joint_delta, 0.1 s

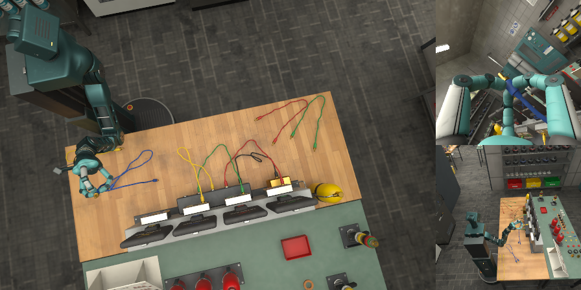R joints 98 39 130 38 -31 160, 96 -525 617, 25 -95 19, -6 -21 -98, 15, tips 0 -13 133, 15 8 137, -15 8 137. Torso joints 639. Base. Camera 518 -568 1482, 3 14 -99, 98 -22 0

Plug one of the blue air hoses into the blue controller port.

R475397530497546463486t500501501i482496488m518496488
